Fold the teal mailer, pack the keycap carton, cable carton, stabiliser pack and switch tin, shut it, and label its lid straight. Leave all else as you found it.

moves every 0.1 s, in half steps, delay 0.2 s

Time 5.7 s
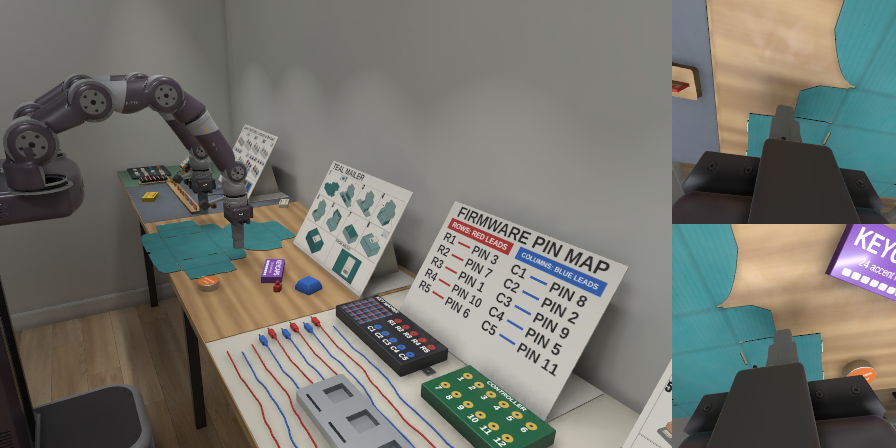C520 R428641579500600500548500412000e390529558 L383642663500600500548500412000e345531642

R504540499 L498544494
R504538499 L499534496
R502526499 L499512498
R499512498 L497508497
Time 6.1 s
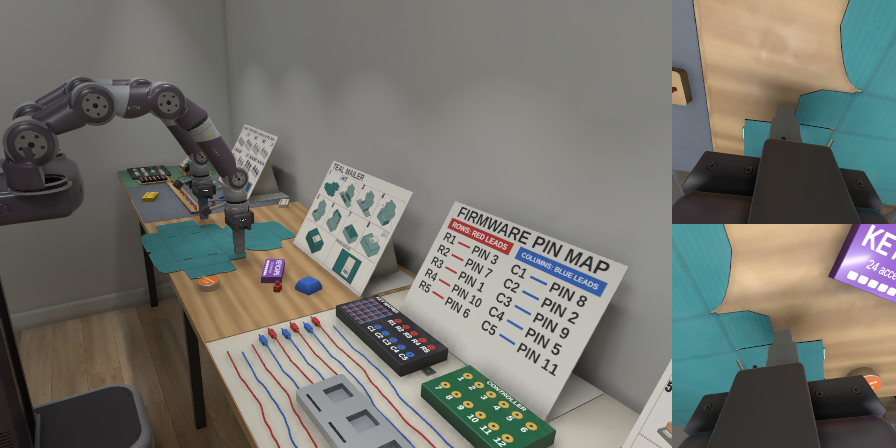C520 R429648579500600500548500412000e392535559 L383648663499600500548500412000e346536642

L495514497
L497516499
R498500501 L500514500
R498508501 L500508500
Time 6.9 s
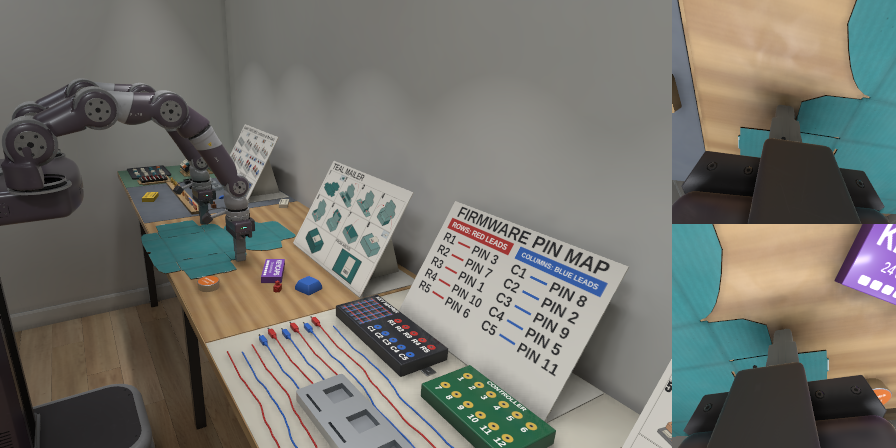C520 R429653579500600500548500412000e393539559 L383652662500600500548500412000e346539643

hold
hold
R497504505 L503502495
R495500510 L503500491
R492498513 L506500487
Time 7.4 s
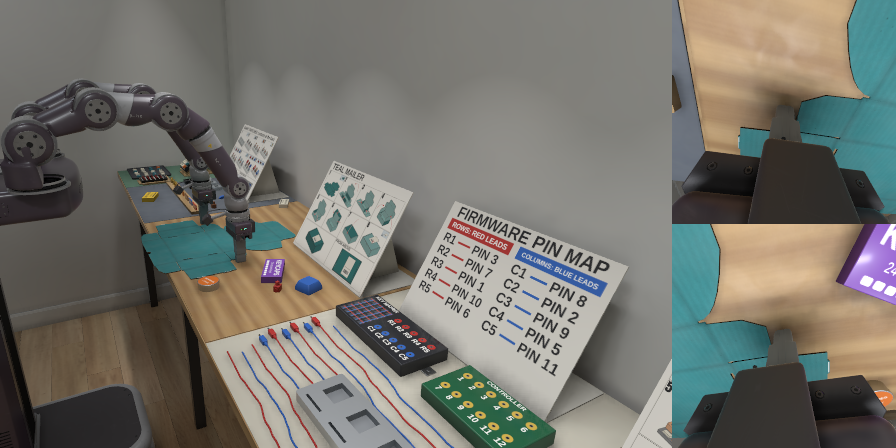C520 R429653579500600500548500412000e393540559 L383652662500600500548500412000e346539642

R492498509 L505500488
R495496504 L501496491
R496492501 L500492494
R496484501 L501486496
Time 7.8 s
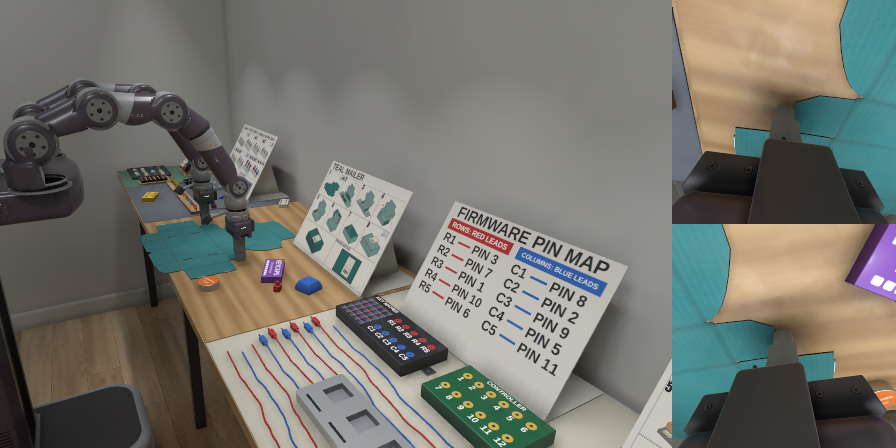C520 R428653581500600499548499412000e392539561 L384652661500600500548500413000e347539641

R497480503 L499482496
R495476504 L500476494
R494472506 L501472491
R492470509 L503470489
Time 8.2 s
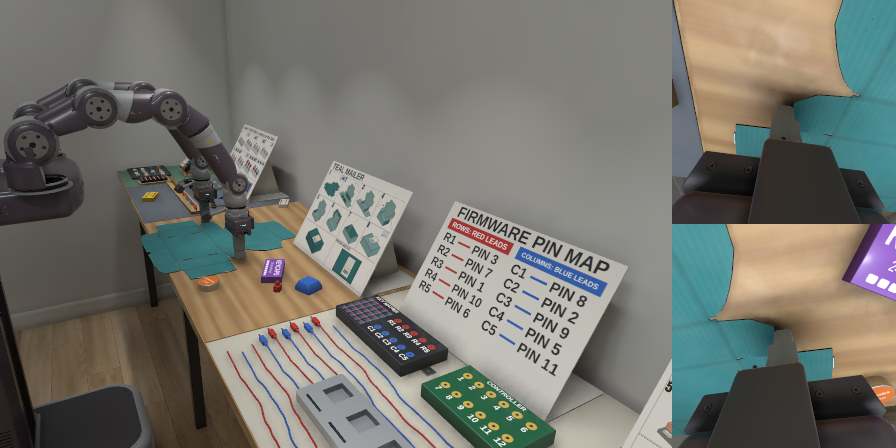C520 R428650581500600499548499412000e391536560 L384649660499600501548501412000e347536641

R491470511 L506470487
R492472513 L508474485
R493478511 L505478488
R503494491 L494494508
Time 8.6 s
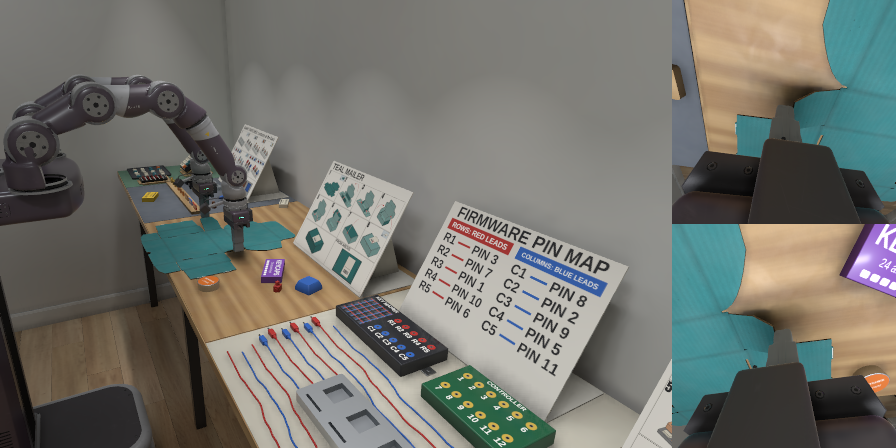C520 R427644583500600499548499412000e389531561 L385643658499600500548501412000e346531639

R514512470 L483510526
R514528470 L483526526
R507536483 L488536516
R501534496 L496534501
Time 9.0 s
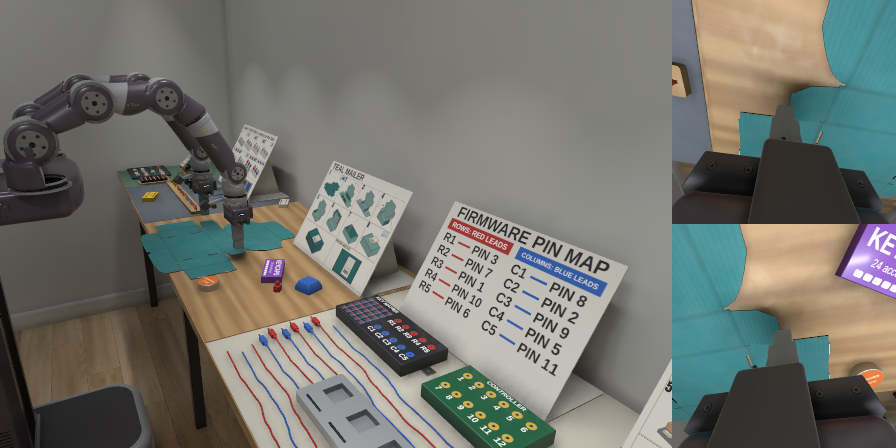C520 R428644580500600500548500412000e391533559 L384643661500600500548500412000e345533642

R496524506 L501526491
R492510513 L506510486
R488496516 L507496483
R488484514 L507482483
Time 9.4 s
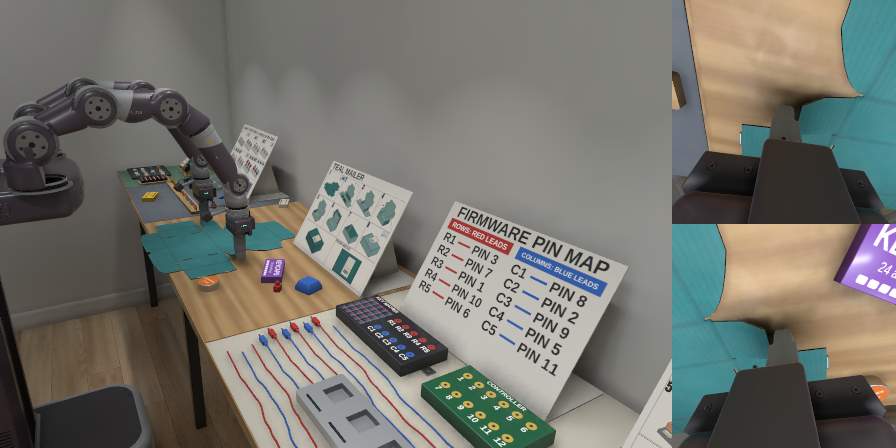C520 R429651580500600500548500412000e392538560 L383650661499600500548500412000e347538641

R488474516 L507474483
R488472521 L510472478
R485474526 L512474473
R483478531 L515480468
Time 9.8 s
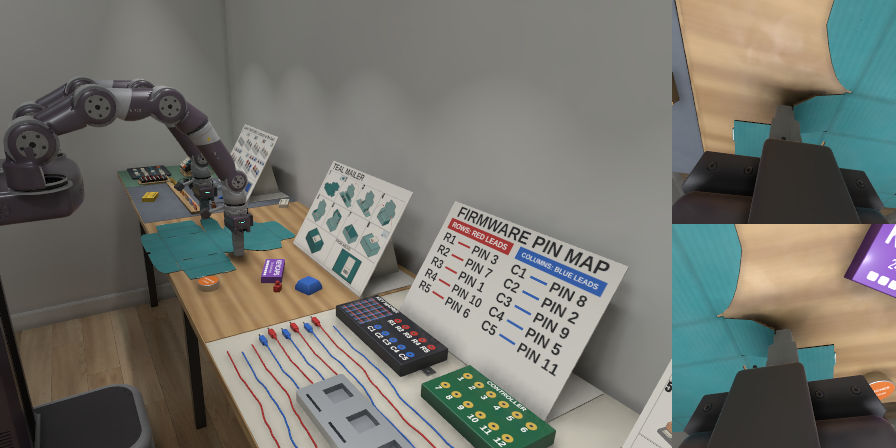C520 R427647583501600499548499412000e390534562 L385646659500600501548501413000e347534639

R479484534 L518486465497500499500
R477492539 L519492460
R479492538 L522490464
R478490536 L519490460
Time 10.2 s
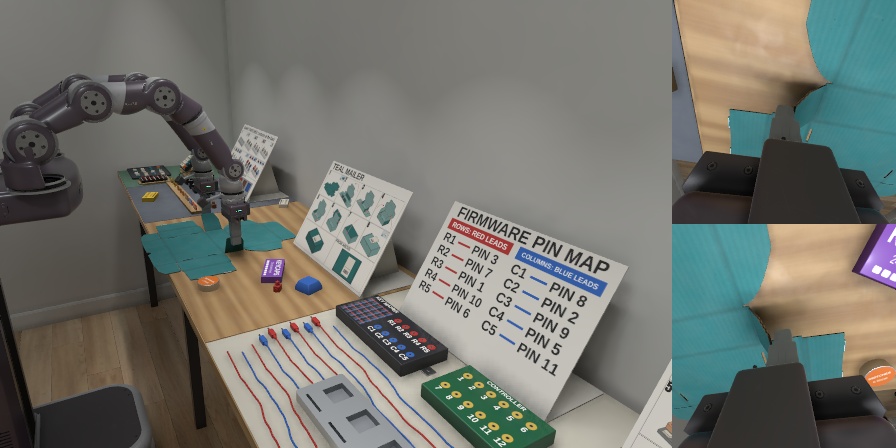C520 R423642589501600499548499412000e386531565 L388641652500600500549500413000e348531634

R476496535 L519496460
R477504535 L517506463
R481512531 L517514467
R485522526 L514522472
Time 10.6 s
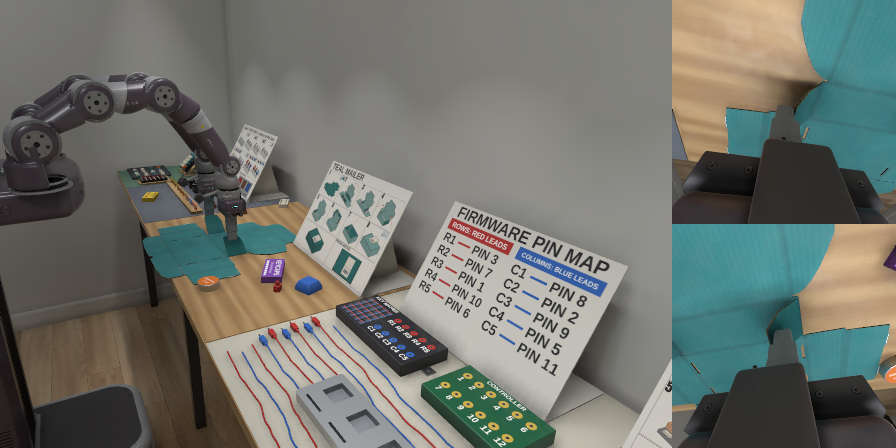C520 R419642597501600499548499412000e383531570 L393640644500600500548500413000e350531629

R488528521 L511526475
R488526516 L507530481
R493526511 L505530488
R496520506 L502520493
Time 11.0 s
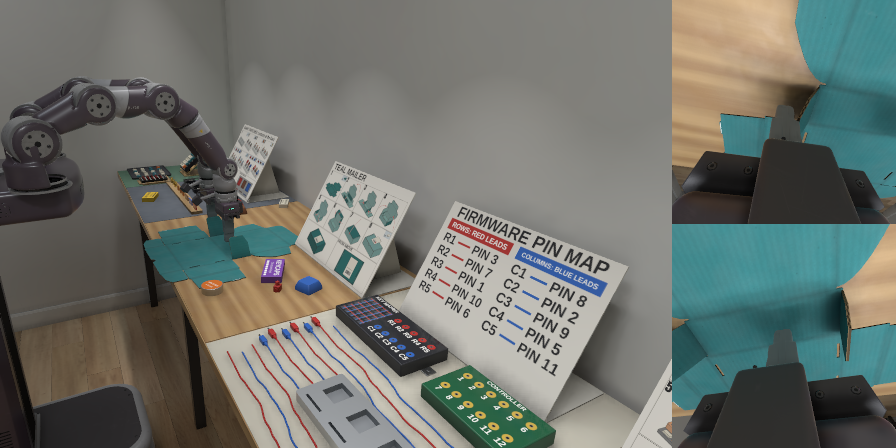C520 R416647603500600499548499412000e382537573 L396645639500600500549500413000e353537626

R497514503 L501514496
L499508496
R499496498 L499498498
R501470496 L496470501
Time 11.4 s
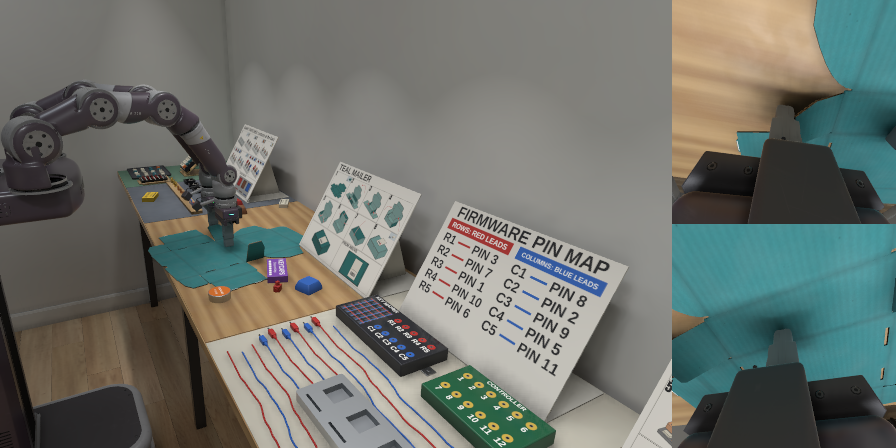C520 R415651604500600499548499412000e382540574 L397650637500600500548500413000e354540626

R501442491 L496440508
R507418483 L490418516
R505412471 L477412520
R476440453 L447440504
